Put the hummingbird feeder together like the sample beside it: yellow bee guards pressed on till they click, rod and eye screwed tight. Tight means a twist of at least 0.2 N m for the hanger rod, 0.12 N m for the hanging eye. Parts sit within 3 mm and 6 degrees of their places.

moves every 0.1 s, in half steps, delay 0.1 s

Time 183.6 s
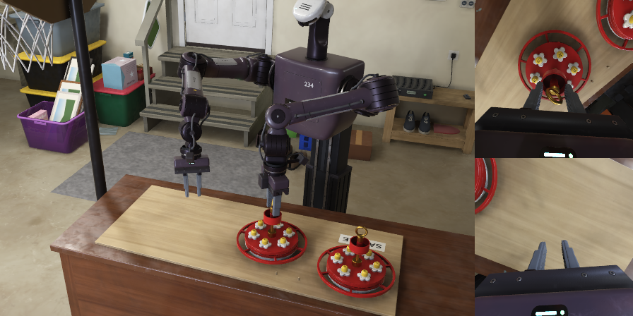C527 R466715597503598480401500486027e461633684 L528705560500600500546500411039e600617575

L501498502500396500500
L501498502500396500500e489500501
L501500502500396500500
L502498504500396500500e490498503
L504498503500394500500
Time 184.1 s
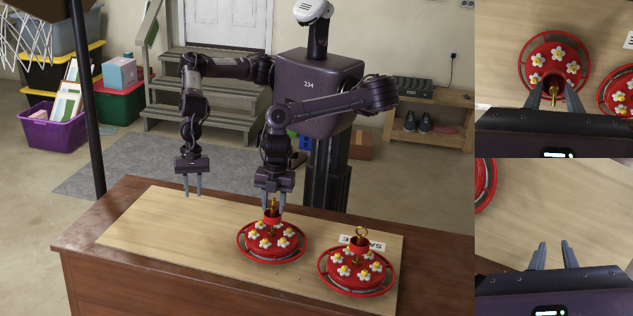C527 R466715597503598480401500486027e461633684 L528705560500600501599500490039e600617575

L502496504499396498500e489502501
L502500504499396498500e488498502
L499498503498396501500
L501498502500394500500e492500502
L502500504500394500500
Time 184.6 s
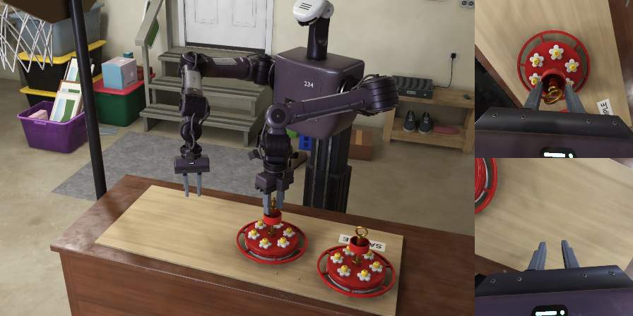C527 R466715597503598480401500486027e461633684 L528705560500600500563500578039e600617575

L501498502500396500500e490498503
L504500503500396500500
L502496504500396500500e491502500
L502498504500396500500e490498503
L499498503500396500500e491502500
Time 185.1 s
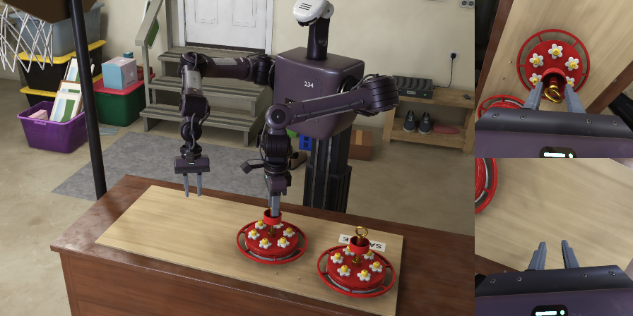C527 R466715597503598480401500486027e461633684 L528704560500600500469500595039e600617575

L501500502500396500500e492500502
L501500502500396500500
L502498504500396500500e491514496
L504498503500418500500
L504498503500460500500
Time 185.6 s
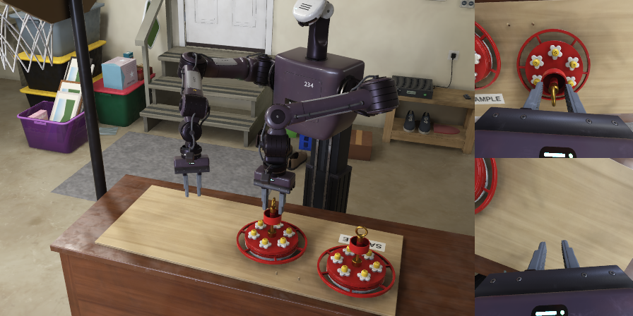C527 R466715597503598480401500486027e461633684 L528704560500600500405500532039e600618574

hold
hold
L499498503498502501460
hold
hold
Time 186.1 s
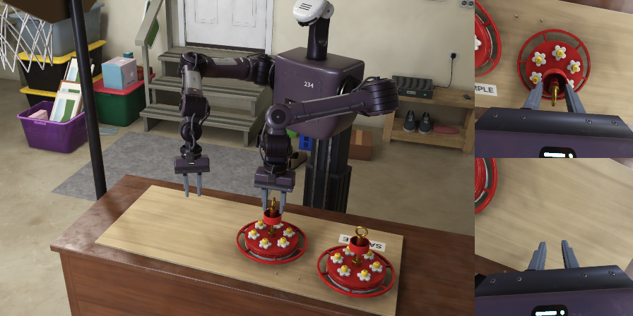C527 R466715597503598480401500486027e461633684 L528704560500600500404500528039e600619574

hold
hold
hold
L502500504500502500500
L502500504500516500500
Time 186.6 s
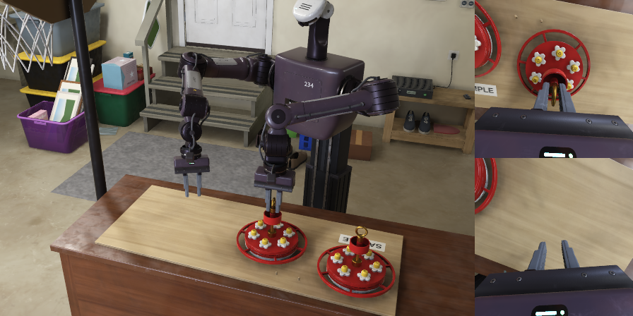C527 R466715597503598480401500486027e461633684 L528704560500600500404500529017e600619574

L502500504500536500500
L502500504500568500500e488488506
L502500504500596500500
L502500504500606500500
L502500504500608500500e484480513
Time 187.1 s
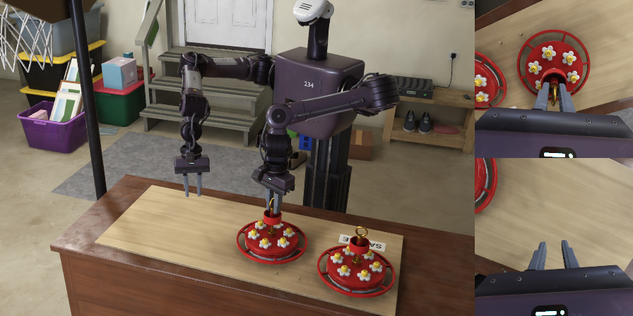C527 R466715597503598480401500486027e461633684 L528704560500600500444500583017e600616575

L502500504500610500500
L502500504500610500500
L500500504499608498500e487496505
L500500504500608500500
L500500504500610500500e489502501
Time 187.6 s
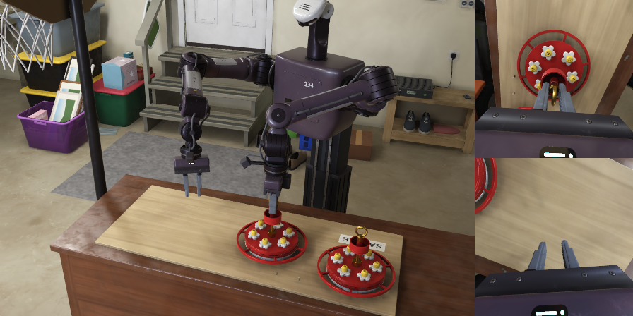C527 R466715596503598480401500486027e461633684 L528704560500600500543500590017e599611578

L500500504500610500500
L500500504500610500500e492508497
L501500506500610500500
L503500505500610500500e492506497
L503500505500608500500
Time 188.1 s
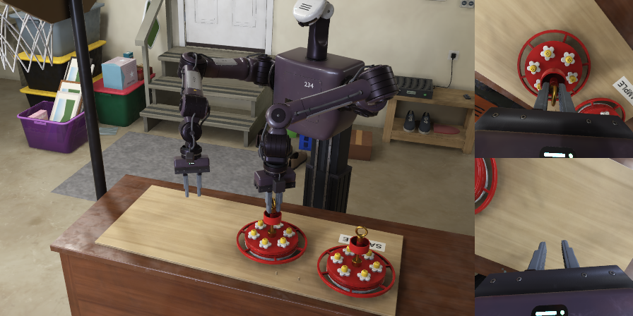C527 R466715596503598480401500486027e461633684 L528704559500600500600500508017e598611578

L503500505500608500500e490506498
L503500505500610500500
L503500505500610500500e490506498
L503500505500610500500e491510496
L503500505500608500500e492508497
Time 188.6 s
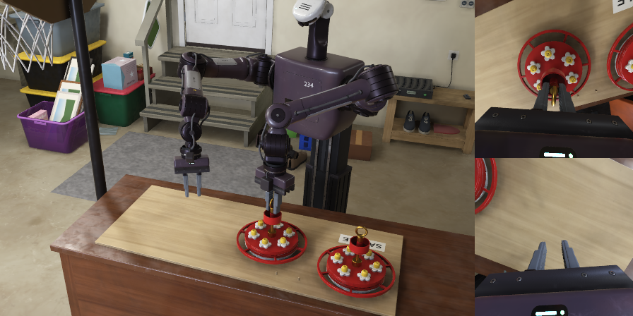C527 R466715597503598480401500486027e461633684 L528704560500600500557500418017e598611578

L505500504500608500500e490506498
L505500504500610500500
L505500504500610500500e489502501
L505500504499608498500e488506499
L504500503502608499500e491512496
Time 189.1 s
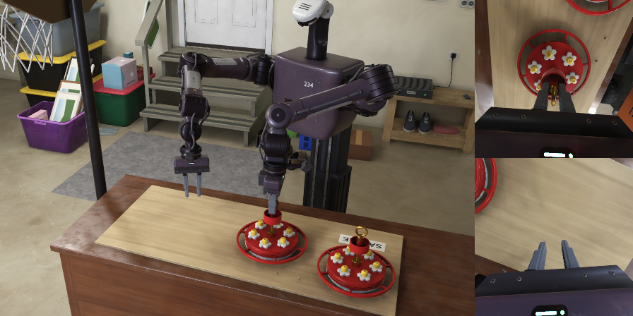C527 R466715597503598480401500486027e461633684 L528704560500600500459500409017e599611578

L504500503502610499500
L504500503500610500500
L504500503500608500500
L504500503499600498500
L504498503500564500500
